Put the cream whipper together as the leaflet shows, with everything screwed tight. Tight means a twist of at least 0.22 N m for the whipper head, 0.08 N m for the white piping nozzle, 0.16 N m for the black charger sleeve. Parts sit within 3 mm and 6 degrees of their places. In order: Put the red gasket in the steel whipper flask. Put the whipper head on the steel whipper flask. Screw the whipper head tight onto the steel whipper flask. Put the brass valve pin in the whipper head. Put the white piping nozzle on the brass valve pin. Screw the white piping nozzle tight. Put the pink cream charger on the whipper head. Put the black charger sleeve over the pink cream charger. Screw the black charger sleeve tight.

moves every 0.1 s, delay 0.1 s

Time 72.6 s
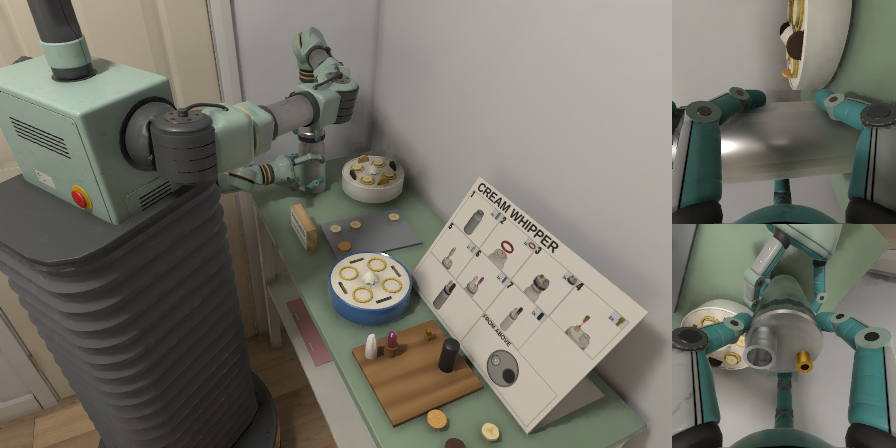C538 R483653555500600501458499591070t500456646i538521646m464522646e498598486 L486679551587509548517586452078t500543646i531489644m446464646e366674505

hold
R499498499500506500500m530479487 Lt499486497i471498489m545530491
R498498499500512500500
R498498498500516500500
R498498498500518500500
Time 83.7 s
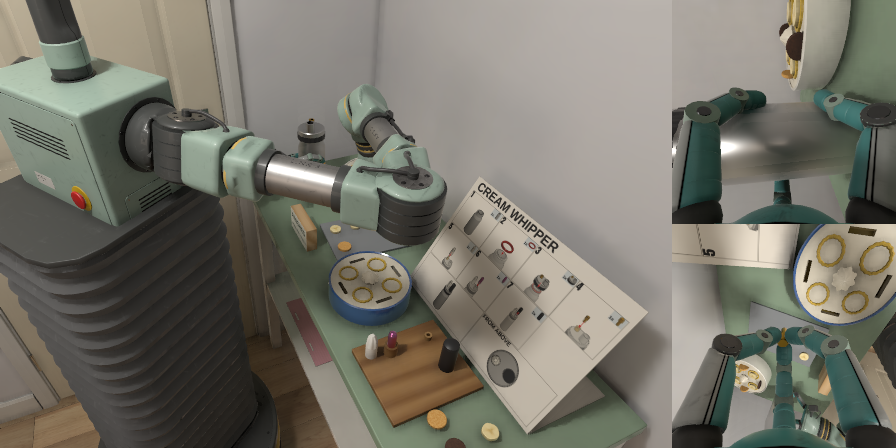C538 R526645461526596514404527495006t500488646i509505646m490506646e525592385 L486679551587510548517586452078t500543645i530489644m445464646e366673506

R471482561500478499500
R472484561500478498500
R471485561500478498500
R471487562500478498500
R471487562500478498500
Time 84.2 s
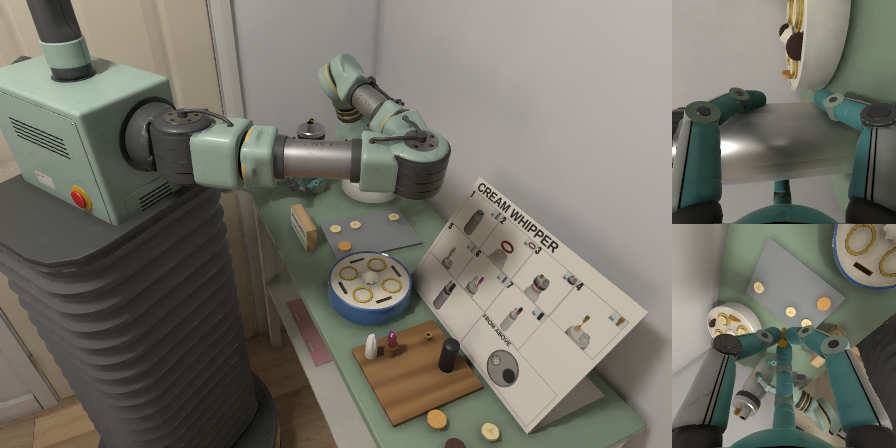C538 R515638487522595521411529465006t500488646i509505646m490506646e530592412 L486679551587510548517586452078t500543645i530488644m445464646e366673506

R471489562500479499500
R471489562498479500500
R471491563495480502500
R471492564492481503500
R471493564490482504500
